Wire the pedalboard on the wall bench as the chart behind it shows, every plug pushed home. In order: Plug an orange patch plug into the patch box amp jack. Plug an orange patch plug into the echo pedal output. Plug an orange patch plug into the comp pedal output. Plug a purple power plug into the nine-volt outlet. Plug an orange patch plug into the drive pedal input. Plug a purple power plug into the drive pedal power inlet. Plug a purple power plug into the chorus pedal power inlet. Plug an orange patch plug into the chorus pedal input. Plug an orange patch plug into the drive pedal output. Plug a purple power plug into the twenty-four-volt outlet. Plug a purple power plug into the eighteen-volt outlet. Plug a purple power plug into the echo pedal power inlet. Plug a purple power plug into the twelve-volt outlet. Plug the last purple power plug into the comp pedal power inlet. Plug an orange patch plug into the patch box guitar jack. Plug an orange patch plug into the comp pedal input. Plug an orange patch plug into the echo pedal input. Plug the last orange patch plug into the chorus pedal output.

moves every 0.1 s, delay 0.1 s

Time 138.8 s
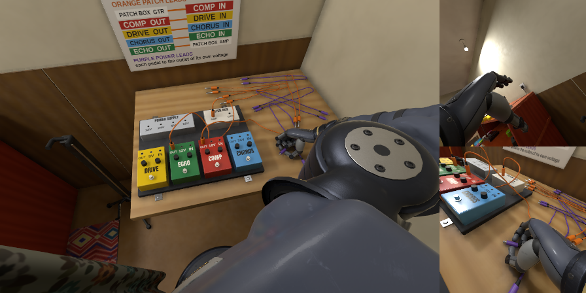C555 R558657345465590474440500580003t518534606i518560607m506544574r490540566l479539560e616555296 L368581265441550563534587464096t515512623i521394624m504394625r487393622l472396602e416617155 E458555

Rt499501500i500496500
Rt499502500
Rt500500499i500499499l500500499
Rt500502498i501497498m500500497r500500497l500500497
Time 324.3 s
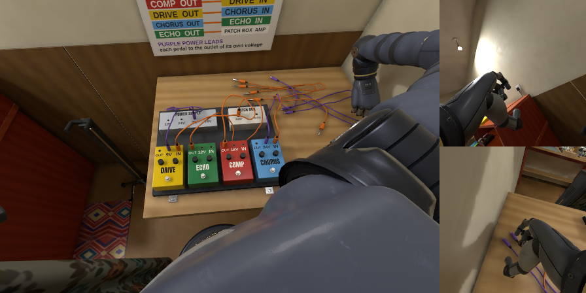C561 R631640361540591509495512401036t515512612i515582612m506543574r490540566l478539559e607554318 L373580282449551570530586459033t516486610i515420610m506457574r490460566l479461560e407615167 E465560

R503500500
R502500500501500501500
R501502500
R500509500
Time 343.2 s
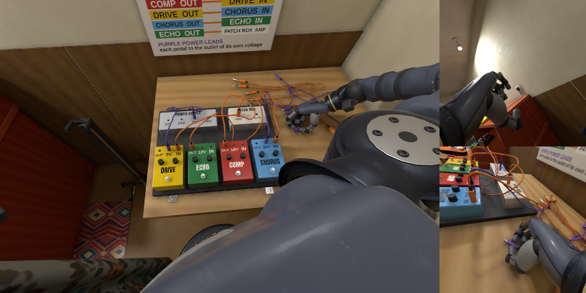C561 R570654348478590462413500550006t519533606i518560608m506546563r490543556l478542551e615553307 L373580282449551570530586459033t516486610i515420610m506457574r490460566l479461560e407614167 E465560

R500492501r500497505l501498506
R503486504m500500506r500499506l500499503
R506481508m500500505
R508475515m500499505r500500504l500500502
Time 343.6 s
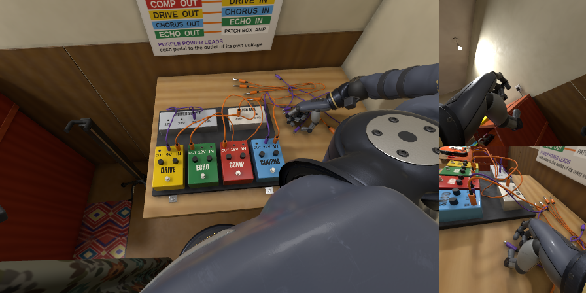C561 R570651348479590462413500550013t518528606i517566607m506544569r490540561l478540556e616552305 L373580282449551570530586459033t516486610i515420610m506457574r490460566l479461560e407614167 E465560

R510473518
R507483512r500500502
R502494504m500500501l500500502
Rr500500501
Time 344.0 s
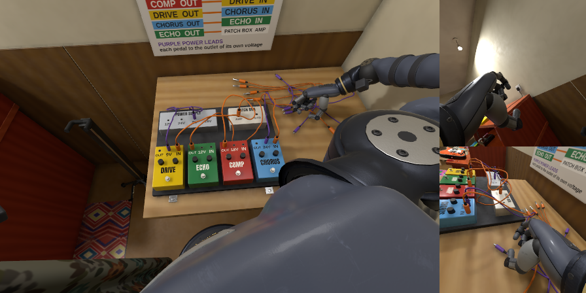C561 R574641355479590462413500550012t518528606i517566607m506543574r490540565l478540558e617551303 L373580282449551570530586459033t516486610i515420610m506457574r490460566l479461560e407614167 E465560

R500500500
R500498500500499500500t500499500i500501500l501499501
R500487500500498500500
R500474500500496500500
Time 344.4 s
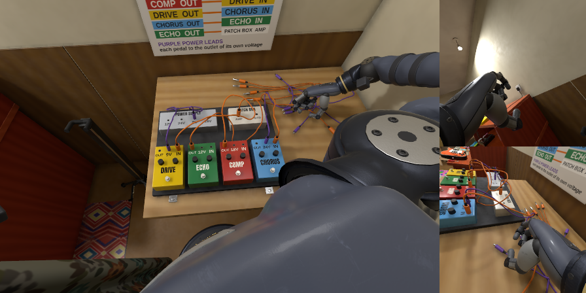C561 R574639355479590462413500548013t518527606i517567607m506543574r490540566l479539560e617551302 L373580282449551570530586459033t516486610i515420610m506457574r490460566l479461560e407614167 E465560

R500461499500494500500
R500452499500492500500e506496485
R504451500500489500500
R508455500499486500500
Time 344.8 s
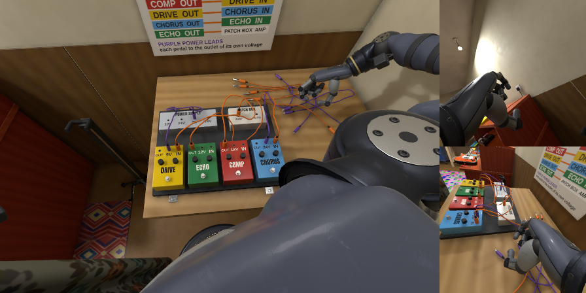C561 R574622355483590460408500540014t518527606i517567607m506544574r490540566l479539560e619549297 L373580282449551570530586459033t516486610i515420610m506457574r490460566l479461560e407614168 E465560

R512468500499484500500
R514481500499483501500
R516492500499482501500
R517498500499481500500
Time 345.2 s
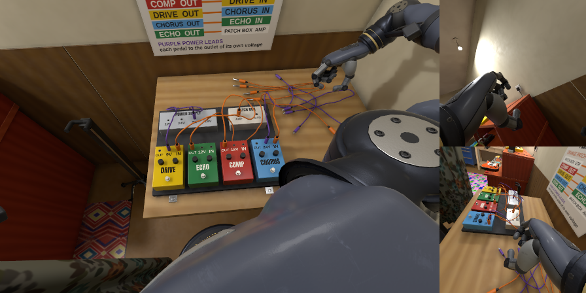C561 R580610354492590457401500517014t518527606i517567607m506544574r490540566l479539560e618549299 L373580282449551570530586459033t516486610i515420610m506457574r490460566l479461560e407614168 E465560

R517500500499482500500
R517500500499482500500
R518500499500482499500
R518501499500482499500
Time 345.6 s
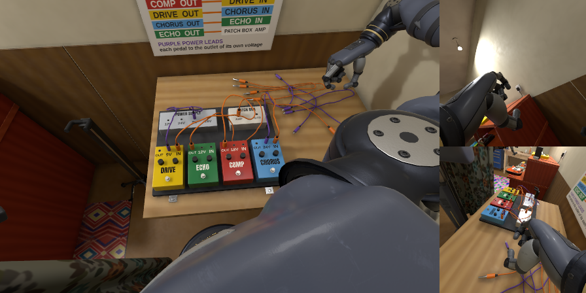C561 R588610354505590456401500489014t518527606i517567607m506544574r490540566l479539560e615550306 L373580282449551570530586459033t516486610i515420610m506457574r490460566l479461560e407614167 E465560

R517507499499482500500
R516516500499482500500
R513531500500485499500
R508544500500488499500
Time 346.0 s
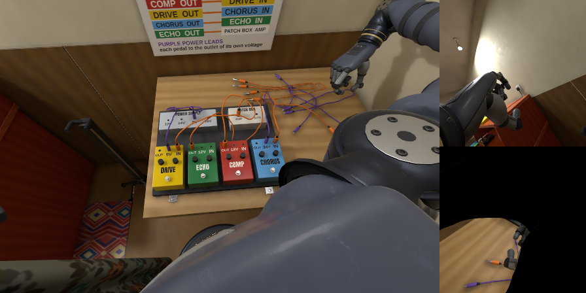C561 R597617354517589459408500461014t518527606i517567607m506544574r490540566l479539560e610553314 L373580282449551570530586459033t516486610i515420610m506457574r490460566l479461560e407614167 E465560

R504550500500491500500
R501549500500495500500
R500540500500497500500
R500528500501498500500
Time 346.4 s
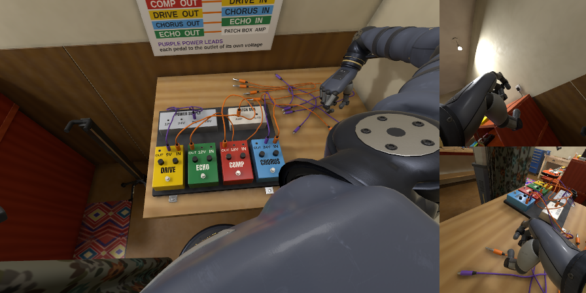C561 R598638354521589459412499452014t518527606i517567607m506544574r490540566l479539560e603558322 L373580282449551570530586459033t516486610i515420610m506457574r490460566l479461560e407614167 E465560

R500514500
R500504499
R500500499
hold
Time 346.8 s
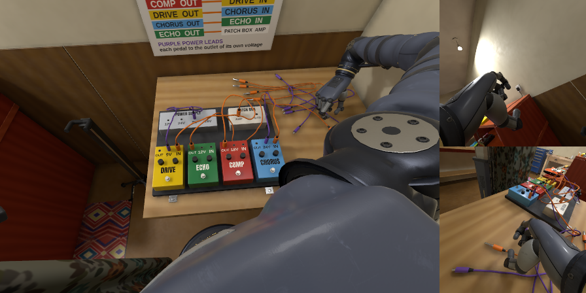C561 R598641354522589460412500452014t518527606i517567607m506544574r490540566l479539560e602560323 L373580282449551570530586459033t516486610i515420610m506457574r490460566l479461560e407614168 E465560

R501502499
R507513489500503500500
R513523480500506500500
R511525482
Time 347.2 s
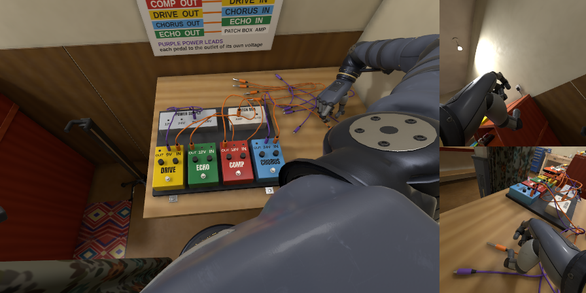C561 R601647350520589459410500456014t518527606i517567607m506544574r490540566l479539560e603560322 L373580282449551570530586459033t516486610i515420610m506457574r490460566l479461560e408614167 E465560

R506521489500501500500
R502515494
R501510497
R501506498
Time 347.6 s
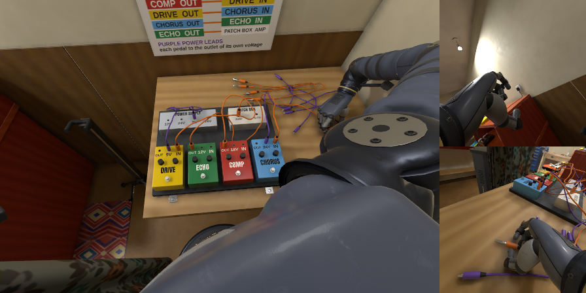C561 R603653346520589459410500456014t518527606i517567607m506544574r490540566l479539560e602562322 L373580282449551570530586459033t516486610i515420610m506457574r490460566l479461560e407614167 E465560

R501503499
R500502500
hold
Rt499500500
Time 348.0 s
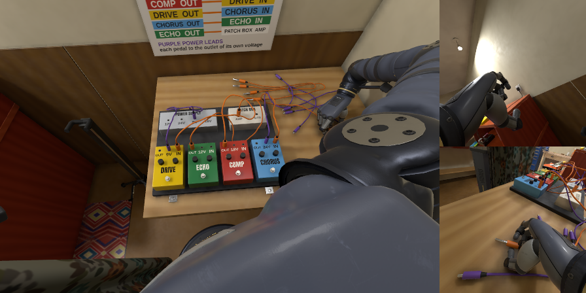C560 R603655346520589459410500456014t518527606i517567607m506544574r490540566l479539560e602563323 L373580282449551570530586459033t516486610i515420610m506457574r490460566l479461560e407614168 E465560

R500501500
hold
Rt499500501
hold
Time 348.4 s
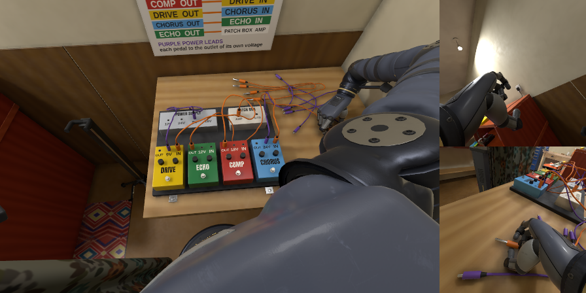C560 R603655346520589459410500456014t518527606i517567607m506544574r490540566l479539560e602563323 L373580282449551570530586459033t516486610i515420610m506457574r490460566l479461560e407614168 E465560

Rt498500501
hold
hold
Rm499500501
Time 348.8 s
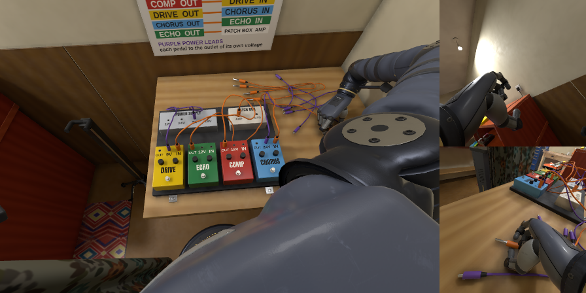C560 R603654346520589459410500456013t518527606i517567607m506544574r490540566l479539560e602563323 L373580282449551570530586459033t516486610i515420610m506457574r490460566l479461560e407614168 E465560

Rt499504501i500496501
Rt500505500m500500501
Ri500495500m501500500
Ri501495500
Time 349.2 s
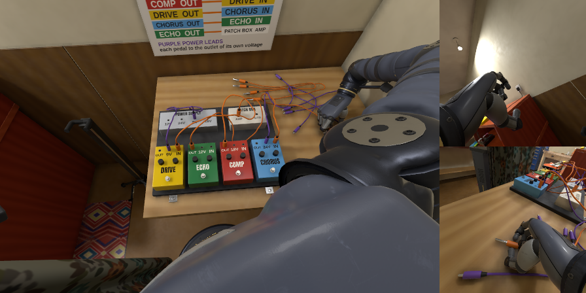C560 R603654346520589459410500456009t518530607i518565608m506543575r490540566l479539560e602563323 L373580282449551570530586459033t516486610i515420610m506457574r490460566l479461560e407614168 E465560

Ri501495500
Ri501495500
Rt499502500i500495500
Rt499500500i500495500
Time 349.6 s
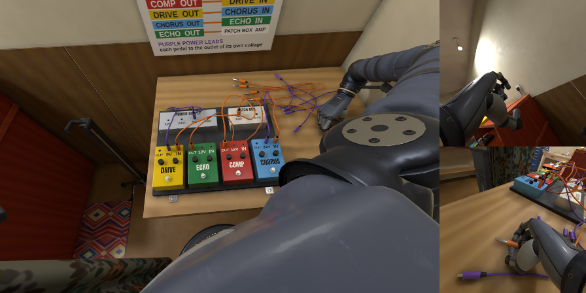C561 R603655346520589459410500456004t518532606i519559608m507543574r490540566l479539560e602563323 L373580282449551570530586459033t516486610i515420610m506457574r490460566l479461560e407614168 E465560

Rt500501499i500498499
Rt500505498i501496497m500500497r500501498l500500498
Rt500506498i501495497r500500497l501500497
Rm500500497
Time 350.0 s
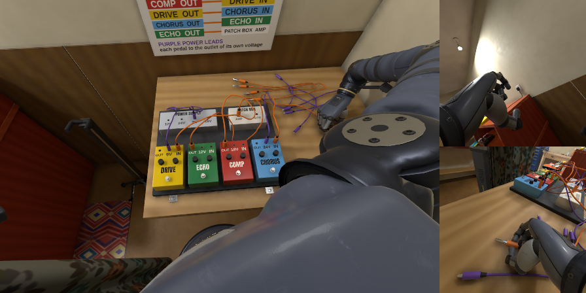C561 R603655346520589459410500456003t518533606i519557607m507544573r490540565l479539559e602563323 L373580282449551570530586459033t516486610i515420610m506457574r490460566l479461560e407614168 E465560

Rm500500497r500500497l501501497
Rm500500497r500500497
Rm500500497l500500498
R500500500t501508496i502492496m500500497r500500497l500500498
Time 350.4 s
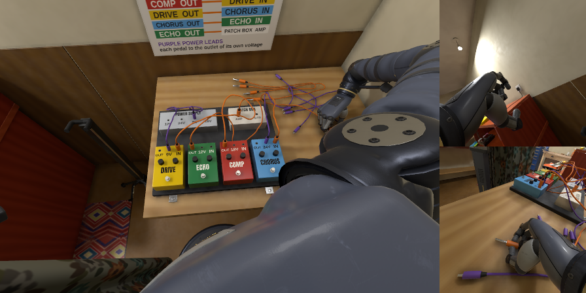C561 R603655346520589459410500456002t518534606i518557608m507544569r490540561l479540555e602563323 L373580282449551570530586459033t516486610i515420610m506457574r490460566l479461560e407614168 E465560

R499497499t501514493i503486492m500500497
R499490500499501500500t502519489i504482488m500500497r500501498l500501498
R499481501t501514493i502486492m500500497r500501498l500501498
R499474503t501509495i502491495m500500497r500501497
